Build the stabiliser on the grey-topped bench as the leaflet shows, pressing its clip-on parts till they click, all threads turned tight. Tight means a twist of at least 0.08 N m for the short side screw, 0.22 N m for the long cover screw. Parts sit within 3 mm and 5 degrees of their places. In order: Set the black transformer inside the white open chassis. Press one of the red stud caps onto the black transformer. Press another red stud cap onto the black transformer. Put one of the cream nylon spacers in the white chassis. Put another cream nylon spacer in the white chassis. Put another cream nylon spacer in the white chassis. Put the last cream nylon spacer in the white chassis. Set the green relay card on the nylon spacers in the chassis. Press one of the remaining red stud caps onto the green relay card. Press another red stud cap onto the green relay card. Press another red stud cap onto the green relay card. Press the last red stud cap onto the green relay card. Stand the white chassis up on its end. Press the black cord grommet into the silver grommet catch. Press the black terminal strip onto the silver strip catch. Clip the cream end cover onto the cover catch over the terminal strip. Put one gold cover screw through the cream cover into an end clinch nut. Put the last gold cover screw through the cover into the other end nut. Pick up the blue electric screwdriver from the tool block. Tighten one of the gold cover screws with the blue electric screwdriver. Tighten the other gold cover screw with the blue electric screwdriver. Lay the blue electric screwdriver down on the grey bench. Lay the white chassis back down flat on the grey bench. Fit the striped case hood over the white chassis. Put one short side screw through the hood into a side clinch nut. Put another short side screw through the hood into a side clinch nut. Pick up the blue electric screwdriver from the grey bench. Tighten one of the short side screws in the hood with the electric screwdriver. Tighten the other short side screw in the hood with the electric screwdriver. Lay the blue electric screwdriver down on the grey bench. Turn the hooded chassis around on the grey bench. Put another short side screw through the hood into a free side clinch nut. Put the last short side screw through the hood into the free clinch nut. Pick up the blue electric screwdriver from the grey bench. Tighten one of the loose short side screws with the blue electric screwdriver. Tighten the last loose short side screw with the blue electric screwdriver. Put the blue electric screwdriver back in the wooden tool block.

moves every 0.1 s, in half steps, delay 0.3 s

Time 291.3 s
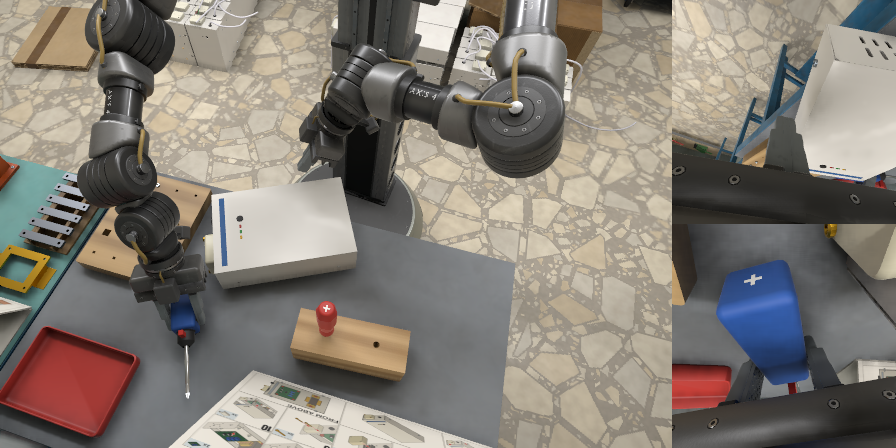C560 R433694311509588454598500519042e420610400 L483676386454589496509501400000e555600342

hold
hold
R500500500500500500520
R502500499
hold
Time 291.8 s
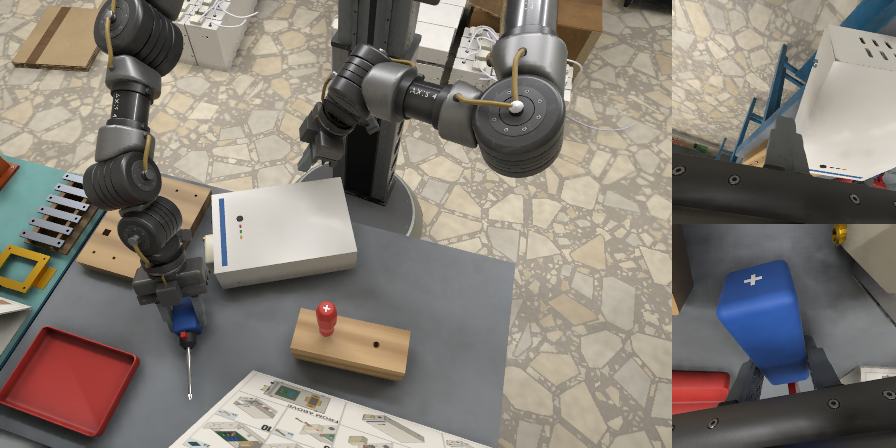C560 R433696310509589455598500520042e423610400 L483676386454589496509501400000e555600342

hold
hold
hold
hold
hold
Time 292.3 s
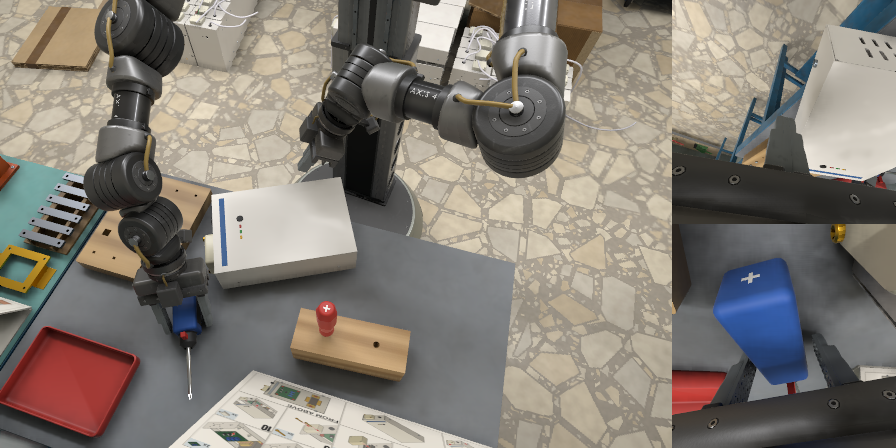C560 R433696310509589455598500520062e424610399 L483676386454589496509501400000e555600342

R498478511
R497454524e421492527
R491436533e410486534
R499432537500496500460
R533438531500486500460
R575448522499476498460
